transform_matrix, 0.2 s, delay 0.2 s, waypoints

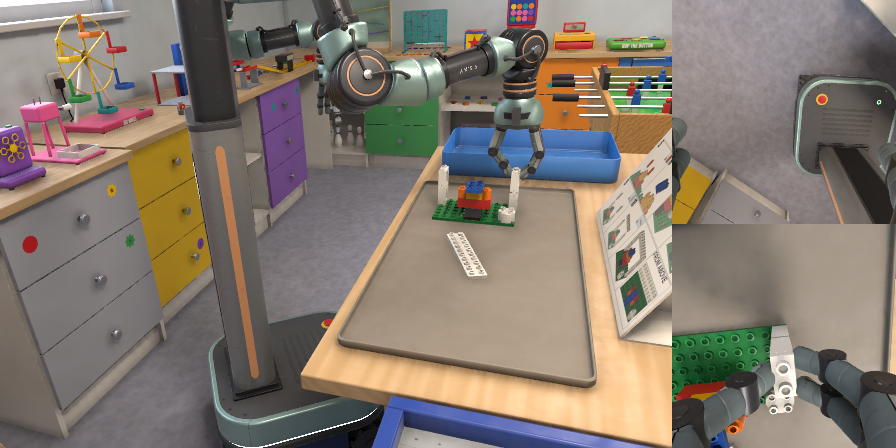R 441 -353 854, 3 -2 -100, 76 -65 4, 10, tips 0 -14 145, 12 12 147, -12 14 146. L 242 280 863, 0 0 -100, 0 -100 0, 126, tips 0 75 145, 12 -74 147, -12 -74 147. Base. Camera -180 -1224 1222, 24 88 -42, 95 -29 -6
right matrix: 0.649 0.760 0.030 0.441 0.761 -0.649 -0.019 -0.353 0.005 0.036 -0.999 0.854; gripper: 0.010; thumb: 0.000 -0.014 0.145; index: 0.012 0.012 0.147; middle: -0.012 0.014 0.146
left matrix: 1.000 0.000 0.003 0.242 0.000 -1.000 -0.002 0.280 0.003 0.002 -1.000 0.863; gripper: 0.126; thumb: 0.000 0.075 0.145; index: 0.012 -0.074 0.147; middle: -0.012 -0.074 0.147
base: 0.000 0.000 0.000

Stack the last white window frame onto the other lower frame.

right matrix: 0.648 0.761 0.029 0.440 0.762 -0.648 -0.015 -0.353 0.007 0.032 -0.999 0.844; gripper: 0.000; thumb: 0.000 0.006 0.135; index: 0.012 -0.004 0.140; middle: -0.012 -0.001 0.140
left matrix: 1.000 0.000 -0.001 0.242 0.000 -1.000 0.001 0.280 -0.001 -0.001 -1.000 0.863
